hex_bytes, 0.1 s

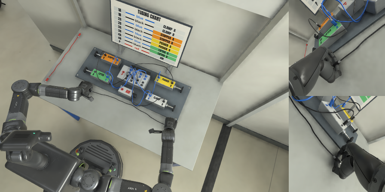R 161 1278 276, 9 100 -2, 20 0 98, 3, tips 17 33 106, 19 58 107, 7 44 66, -10 40 59, -21 40 53. L -383 1278 525, -8 100 4, -36 1 -93, 2, tips 18 -34 106, 18 -58 107, 7 -43 66, -10 -40 59, -21 -40 54. Base. Camera 2094, 0 93 36, 100 0 0

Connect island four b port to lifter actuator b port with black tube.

7ED80C8077E97F5762FFF8008008008008008008008008008008008008008008007FE8198057FF7F3800FEC8008008008008008008008008008017F57EE800800800800800800
